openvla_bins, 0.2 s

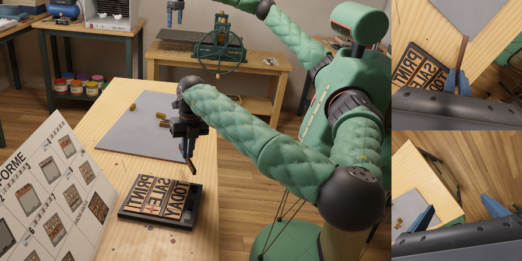R -113 -571 1755, -8 87 48, 39 -42 82, 110. L -26 72 1028, -8 88 46, 95 -8 31, 9. Base. Camera 652, 8 -87 -48

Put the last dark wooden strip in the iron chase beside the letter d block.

128 128 128 128 128 128 255 131 152 93 123 162 146 13 128 128 128
